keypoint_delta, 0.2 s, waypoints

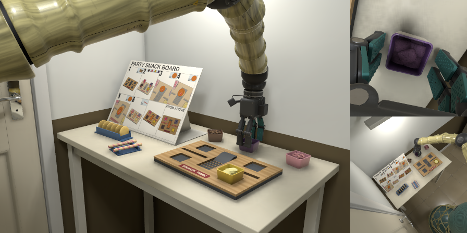R 258 377 1043, 0 100 0, 65 0 76, 76. Base. Camera 417, 0 27 96, 100 0 0

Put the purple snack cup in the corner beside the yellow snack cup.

R499509500501499500501499500 B500500500
